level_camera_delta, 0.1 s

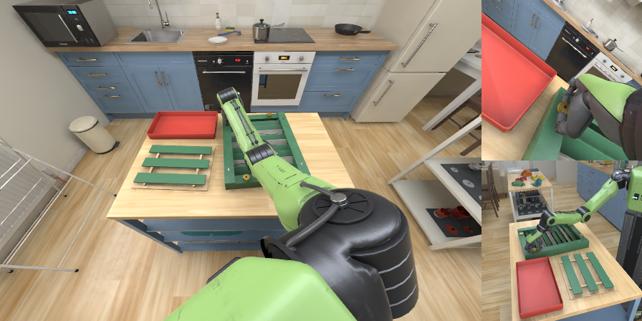R -73 532 668, 0 100 0, -9 0 100, 9, tips 16 30 106, 19 65 108, 7 44 71, -10 42 64. Base. Head -35 52. Camera 585, 0 79 62, 100 0 0

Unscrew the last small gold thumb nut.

R500501500500500500491t500505499i501495498m500500499r500500500 E500500
